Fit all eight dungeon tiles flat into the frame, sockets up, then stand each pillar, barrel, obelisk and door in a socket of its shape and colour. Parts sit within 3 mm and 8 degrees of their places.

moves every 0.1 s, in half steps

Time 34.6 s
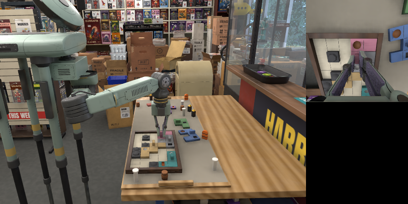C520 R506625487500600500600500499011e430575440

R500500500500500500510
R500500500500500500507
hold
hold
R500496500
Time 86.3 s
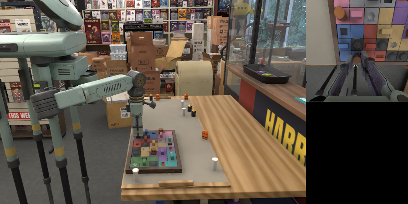C520 R480623487500600499500499400021e404571440

R500510500
hold
hold
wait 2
R500502500500500500510
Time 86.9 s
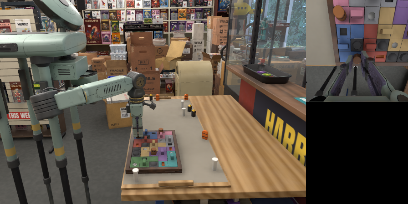C520 R480624487500600499500499400021e404571439

R500502500500500502507
hold
R500500500500500500500
R500494500
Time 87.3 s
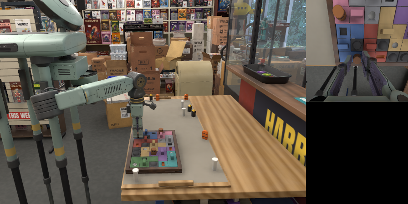C520 R480624487500600499500499400028e404571439

R500482502
R500472502
R500464502
R502470516500500500494
